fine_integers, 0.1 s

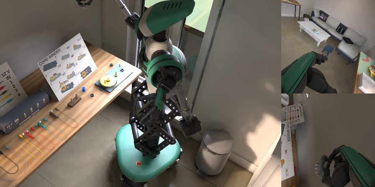R 415 -528 488, 28 -21 -93, 96 9 27, 6, tips 18 32 107, 19 60 108, 7 45 62, -10 43 56, -22 42 51. L 221 501 570, 85 -1 -53, 8 -99 15, 96, tips 15 12 123, 21 -106 124, 4 -106 125, -13 -107 122, -28 -104 102. Base. Camera 460 1377 1613, -18 -67 -72, -98 18 8
41472,-52775,48796,19048,20248,581,583,1771,3166,10668,1895,6025,10805,652,4473,6236,-980,4294,5618,-2182,4164,5073,22144,50097,56970,26590,2156,14717,9600,1508,1197,12309,2111,-10564,12424,396,-10618,12530,-1256,-10691,12154,-2808,-10439,10221,0,0,0

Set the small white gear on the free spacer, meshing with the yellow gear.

40898,-50724,44646,16344,22505,-178,0,1708,3574,10452,1998,5251,10400,650,4475,6227,-991,4316,5614,-2148,4166,5064,22123,50128,56981,26586,2160,14722,9600,1506,1196,12310,2112,-10562,12425,396,-10616,12531,-1257,-10691,12154,-2809,-10438,10222,-8,-3,1
